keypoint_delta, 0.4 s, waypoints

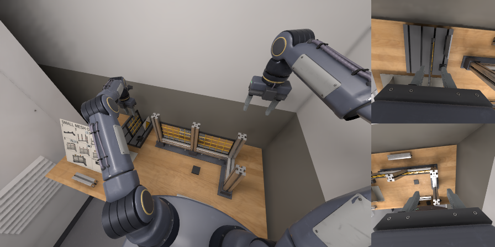R 273 348 378, 0 100 0, 95 0 -31, 70. L -367 624 641, 0 100 0, 95 0 -30, 42. Base. Camera 840, 0 75 66, 100 0 0

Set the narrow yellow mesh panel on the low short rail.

R500500500500500500500500500 L500555499501499501501499500 B500500500
